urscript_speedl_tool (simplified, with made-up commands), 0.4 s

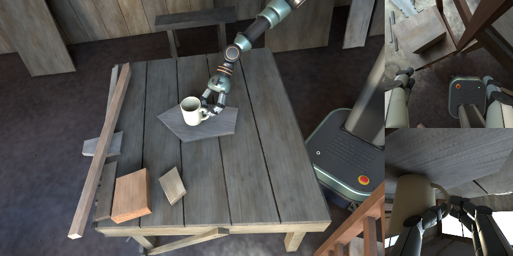R -69 839 676, -46 54 -71, 83 -3 -56, 2, tips 0 -11 145, 12 10 146, -12 6 146. L 546 763 318, -17 97 -18, -71 0 70, 126, tips 0 75 145, 12 -74 147, -12 -74 147. Camera 1599, -13 81 58, 99 16 0

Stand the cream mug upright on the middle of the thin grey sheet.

right: speedl(in_tool([0.009, -0.002, 0.004, -0.01, 0.01, 0.01]), a=5)
right: rq_move(239)
right: set_thumb([0.000, -0.057, 0.026])
right: set_index([0.000, 0.053, 0.021])
right: set_middle([0.000, 0.041, 0.016])
left: speedl(in_tool([0.000, 0.000, 0.000, 0.00, 0.00, 0.00]), a=5)
left: rq_move(0)
left: set_thumb([0.000, 0.000, 0.000])
left: set_index([0.000, 0.000, 0.000])
left: set_middle([0.000, 0.000, 0.000])
